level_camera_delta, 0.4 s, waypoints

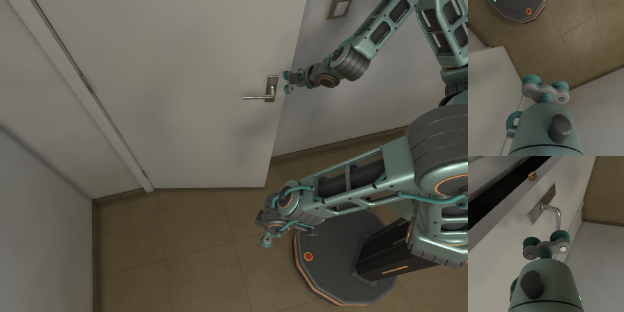R 183 728 710, -52 71 48, 9 60 -79, 40. L 98 775 196, 0 100 0, -50 0 -86, 40. Camera 1854, 0 87 49, 100 0 0

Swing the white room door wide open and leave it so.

R576502549464498506500 L500500500500500500500
